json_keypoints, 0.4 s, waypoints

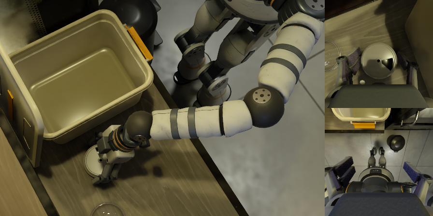R 280 -24 1154, 0 0 -100, 0 -100 0, 120. L 619 234 817, 50 -10 -86, -31 -95 -7, 92. Camera 670 484 1994, -22 -23 -95, -85 52 7
{"right": {"points": [279.9, -24.4, 1273.9, 280.0, 45.7, 1154.0, 279.9, -94.2, 1153.8]}, "left": {"points": [559.0, 246.4, 920.6, 601.2, 181.0, 813.4, 635.8, 287.5, 820.8]}}

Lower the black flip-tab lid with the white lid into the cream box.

{"right": {"points": [280.2, -24.3, 1274.2, 280.4, 45.8, 1154.2, 280.2, -94.2, 1154.1]}, "left": {"points": [543.9, 262.2, 1062.8, 587.0, 199.3, 955.2, 618.6, 303.9, 962.4]}}
